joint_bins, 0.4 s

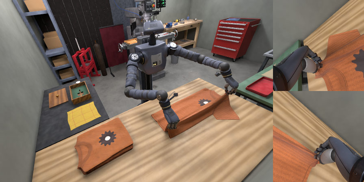R joints 55 34 -37 78 39 -76 23, 688 -282 889, -1 0 -100, 100 0 -1, 0, tips 15 37 125, 22 52 126, 1 51 125, -13 47 121, -28 49 109. L joints 62 43 -52 79 49 -69 28, 683 312 891, 0 0 -100, -100 -2 0, 0, tips 15 -37 125, 21 -52 126, 4 -53 126, -13 -47 122, -28 -49 110. Torso joints 637. Base. Camera 1058 -684 1576, -73 33 -59, 47 87 -10

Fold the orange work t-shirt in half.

127 136 132 149 132 114 135 0 128 128 128 128 128 128 128 128 128 128 128 128 128 128 128 128 138 132 148 131 116 135 0 128 128 128 128 128 128 128 128 128 128 128 128 128 128 128 128 128 128 128
